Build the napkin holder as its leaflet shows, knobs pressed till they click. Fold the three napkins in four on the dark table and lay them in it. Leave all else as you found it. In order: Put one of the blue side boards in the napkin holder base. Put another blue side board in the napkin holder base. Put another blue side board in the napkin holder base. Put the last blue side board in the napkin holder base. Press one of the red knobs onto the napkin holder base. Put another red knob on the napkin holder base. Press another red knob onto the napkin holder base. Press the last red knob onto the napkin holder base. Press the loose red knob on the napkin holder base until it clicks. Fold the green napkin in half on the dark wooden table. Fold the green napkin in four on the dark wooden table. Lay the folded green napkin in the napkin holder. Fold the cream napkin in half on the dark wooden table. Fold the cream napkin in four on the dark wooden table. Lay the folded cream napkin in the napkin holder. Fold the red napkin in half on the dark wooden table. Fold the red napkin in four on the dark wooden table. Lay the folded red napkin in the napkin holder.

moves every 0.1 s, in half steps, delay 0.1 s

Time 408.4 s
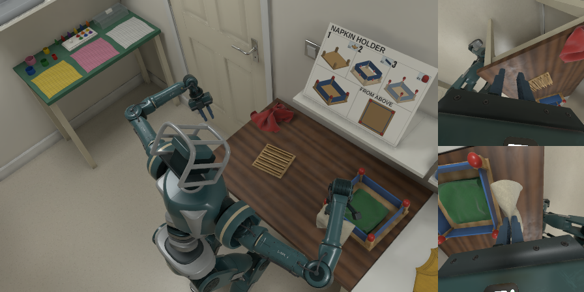C552 R560859432499600500428499430005e531828366 L433868583529591469596474513026e352829564

R520500498500514498500
R512500499500508498500
R506500499500504500500
hold
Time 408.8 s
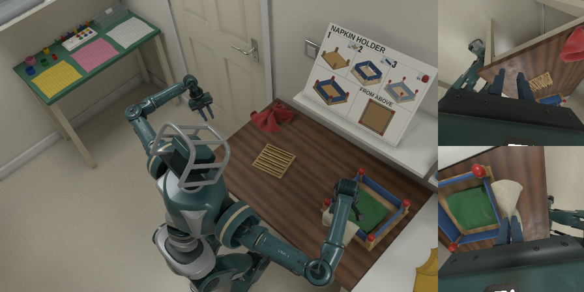C552 R564859432500600500422500437005e532828367 L433868583529591469596474513026e352830564

hold
hold
hold
hold
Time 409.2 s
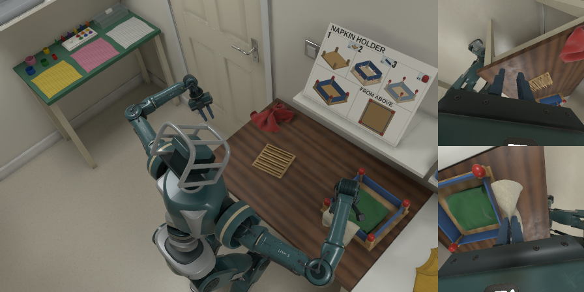C552 R564859432500600500422500437005e532827367 L433868583529591469596474513026e352829564

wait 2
R502500502
R507500505
R513502509
R518504514
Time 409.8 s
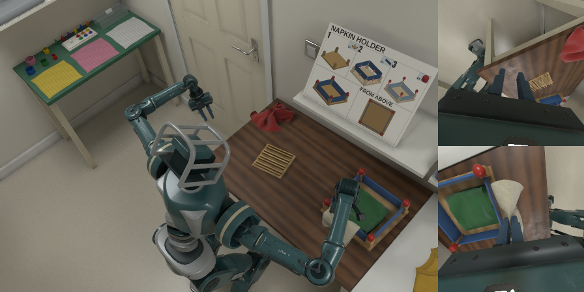C552 R564859432500600500422500437005e533827368 L433868583529591469596474513026e352829564

R524504518
R528506521e515488525
R530506523
R531506525
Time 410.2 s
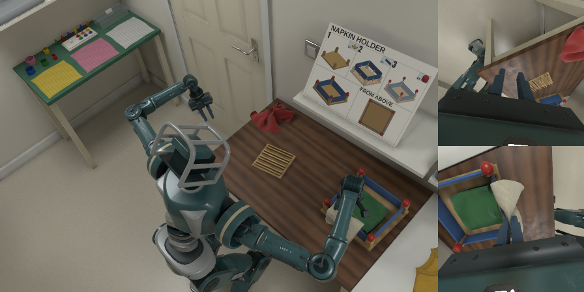C552 R570861436499600500422499437005e536826372 L433868583529591469596474513026e352829564

R531510525
R528514523
R526516522
R526516520502500498500
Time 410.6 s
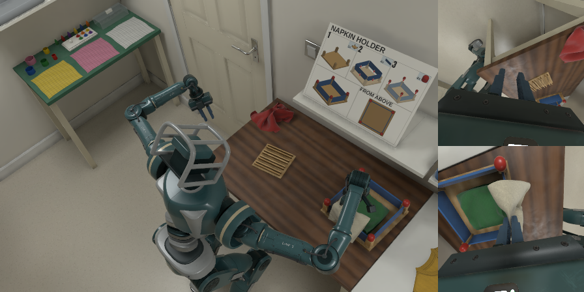C552 R575862441499600500422499437005e539825378 L433868583529591469596474513026e352829564

R526518520
R524520520
R524520520
R524522518
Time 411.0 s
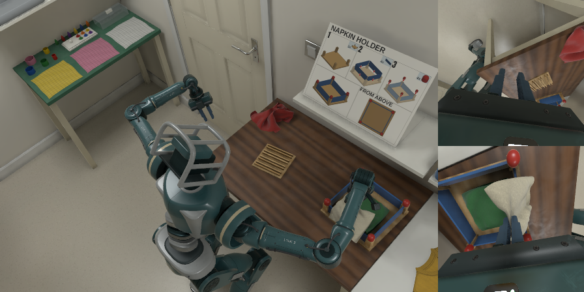C552 R581866446500600500422500437005e541825383 L433868583529591469596474513026e352829564

R522522518
R522524516
R522524516
R522524516
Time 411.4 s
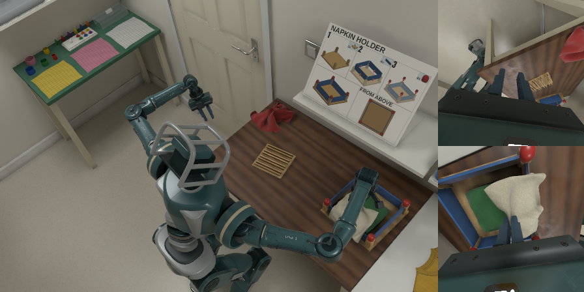C552 R586871450500600500422500437005e543826388 L433868583529591469596474513026e352829564

R520524516
R520522516
R518520516
R518520514
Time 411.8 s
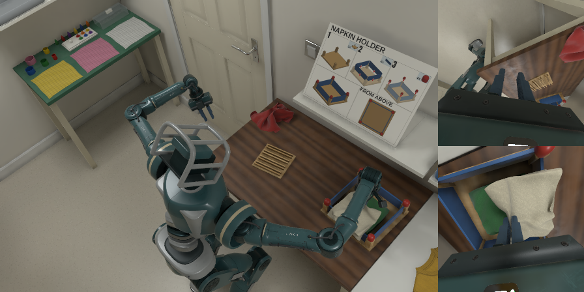C552 R591876453500600500422500437005e545827393 L433868583529591469596474513026e352829564

R518518514
R517516512
R518516514
R517516512
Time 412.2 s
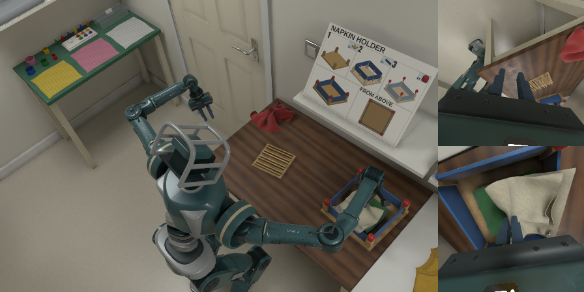C552 R594880456500600501422500437005e546829398 L433868583529591469596474513026e352829564

R515514513
R515514513e505494526
R515514513e504498524
R515510511
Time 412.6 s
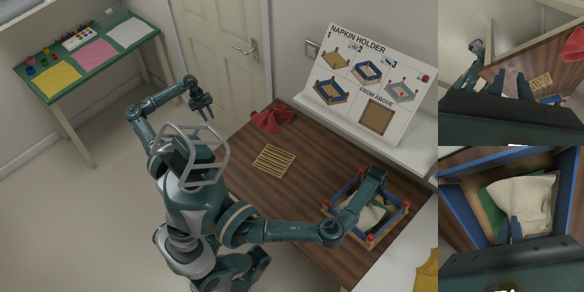C552 R598884459500600500422500437005e547829403 L433868583529591469596474513026e352830564

R513512509
R511510509
R507506507
R504502504
